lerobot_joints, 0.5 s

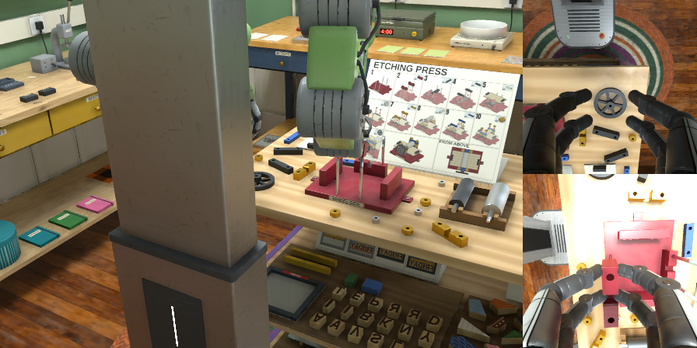R joints -18 -22 65 77 112 164 128, 425 -59 176, 0 10 -99, 100 0 0, 13, tips 19 -14 145, 18 15 145, -18 12 146, -18 -12 145. L joints -2 -53 76 95 107 163 17, 333 188 176, 0 0 -100, 4 100 0, 44, tips 18 30 146, 18 -30 146, -18 -30 146, -18 29 146. Torso joints 809. Base. Camera -787 -594 715, 76 49 -43, 52 -85 -4
{"right_j1.pos": -18.2, "right_j2.pos": -21.6, "right_j3.pos": 65.0, "right_j4.pos": 76.5, "right_j5.pos": 112.4, "right_j6.pos": 163.6, "right_j7.pos": 127.5, "right_grip.pos": 10, "right_thumb_x.pos": 18.5, "right_thumb_y.pos": -13.9, "right_thumb_z.pos": 145.3, "right_index_x.pos": 18.4, "right_index_y.pos": 15.0, "right_index_z.pos": 145.4, "right_middle_x.pos": -18.4, "right_middle_y.pos": 11.6, "right_middle_z.pos": 146.0, "right_ring_x.pos": -18.4, "right_ring_y.pos": -11.7, "right_ring_z.pos": 145.3, "left_j1.pos": -2.2, "left_j2.pos": -52.9, "left_j3.pos": 75.9, "left_j4.pos": 94.9, "left_j5.pos": 106.6, "left_j6.pos": 163.1, "left_j7.pos": 16.8, "left_grip.pos": 35, "left_thumb_x.pos": 18.4, "left_thumb_y.pos": 29.6, "left_thumb_z.pos": 146.5, "left_index_x.pos": 18.4, "left_index_y.pos": -30.0, "left_index_z.pos": 146.4, "left_middle_x.pos": -18.4, "left_middle_y.pos": -30.0, "left_middle_z.pos": 146.4, "left_ring_x.pos": -18.4, "left_ring_y.pos": 29.5, "left_ring_z.pos": 146.4, "t1.pos": 809.1, "forward.pos": 0.0, "left.pos": 0.0, "turn_left.pos": 0.0}

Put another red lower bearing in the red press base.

{"right_j1.pos": -19.1, "right_j2.pos": -22.0, "right_j3.pos": 62.8, "right_j4.pos": 78.3, "right_j5.pos": 114.9, "right_j6.pos": 158.1, "right_j7.pos": 131.6, "right_grip.pos": 0, "right_thumb_x.pos": 18.6, "right_thumb_y.pos": 17.9, "right_thumb_z.pos": 126.3, "right_index_x.pos": 18.4, "right_index_y.pos": -27.9, "right_index_z.pos": 115.5, "right_middle_x.pos": -18.4, "right_middle_y.pos": -30.6, "right_middle_z.pos": 114.8, "right_ring_x.pos": -18.4, "right_ring_y.pos": 28.3, "right_ring_z.pos": 116.3, "left_j1.pos": -2.3, "left_j2.pos": -52.8, "left_j3.pos": 75.6, "left_j4.pos": 95.1, "left_j5.pos": 106.7, "left_j6.pos": 163.0, "left_j7.pos": 16.9, "left_grip.pos": 35, "left_thumb_x.pos": 18.4, "left_thumb_y.pos": 29.8, "left_thumb_z.pos": 145.9, "left_index_x.pos": 18.4, "left_index_y.pos": -30.3, "left_index_z.pos": 146.5, "left_middle_x.pos": -18.4, "left_middle_y.pos": -30.3, "left_middle_z.pos": 146.5, "left_ring_x.pos": -18.4, "left_ring_y.pos": 30.2, "left_ring_z.pos": 146.2, "t1.pos": 810.0, "forward.pos": 0.0, "left.pos": -0.1, "turn_left.pos": 0.0}
